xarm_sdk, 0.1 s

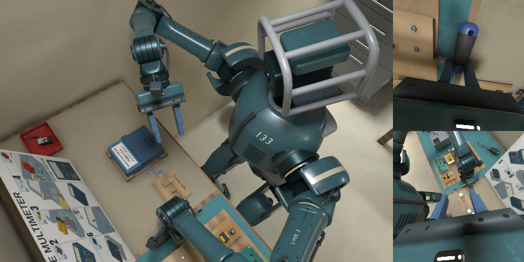R 348 -36 334, -1 67 -74, 100 0 -1, 50. L 396 124 19, 0 0 -100, 22 -97 0, 26. Base. Camera 496 311 970, -29 -44 -85, -91 41 10
right.set_servo_cartesian([348.4, -36.0, 334.4, -179.0, -42.2, 89.2])
right.set_gripper_position(386)
left.set_servo_cartesian([395.7, 124.1, 18.6, 179.9, -0.2, 13.0])
left.set_gripper_position(204)
base.move(0.0, 0.0, 0.0)

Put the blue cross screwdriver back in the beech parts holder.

right.set_servo_cartesian([348.6, -35.9, 334.4, -179.0, -42.2, 89.2])
left.set_servo_cartesian([395.6, 124.0, 17.8, 179.9, -0.2, 12.9])
left.set_gripper_position(2)
base.move(-0.1, 0.0, 0.0)
